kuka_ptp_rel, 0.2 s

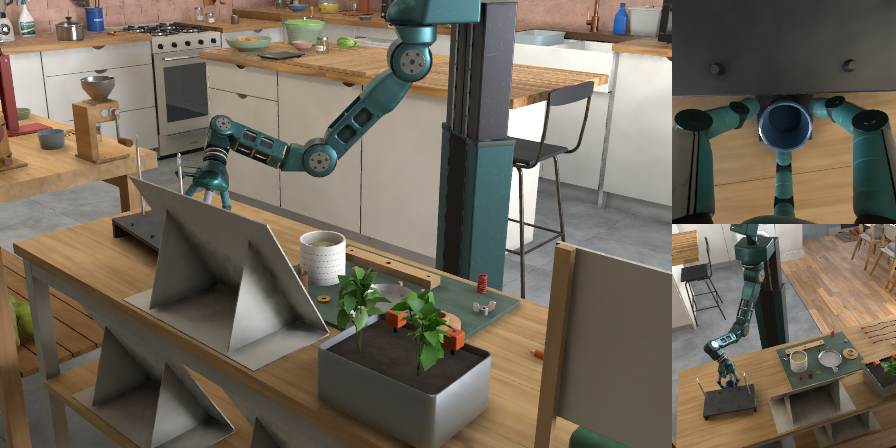R joints 12 36 78 49 -99 95, 620 -11 37, 25 9 -96, -12 -98 -13, 58, tips 0 -37 153, 32 19 153, -32 19 152. Torso joints 617. Base. Camera 778 1880 713, -24 -91 -34, -97 26 0

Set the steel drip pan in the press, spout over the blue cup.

PTP_REL {A1 0.00, A2 0.59, A3 1.43, A4 0.26, A5 -1.31, A6 1.54}
GRIP(58.1)
